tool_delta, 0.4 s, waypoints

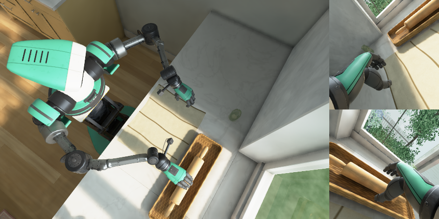R 67 1056 54, 24 96 -16, 79 -29 -54, 82, tips 15 -2 125, 21 95 126, 4 95 125, -13 96 121, -28 96 106. L 80 1043 446, 0 100 -1, -84 1 54, 50, tips 15 -14 125, 21 -80 125, 4 -79 125, -13 -80 122, -27 -82 109. Base. Camera 2082, -2 93 36, 100 2 0

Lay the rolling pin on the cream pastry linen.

R501510534500500500499t500501500i500500500m500500500r500500500l500500500 L500499500500500500499t500500500i500500500m500500500r500500500 B500500500
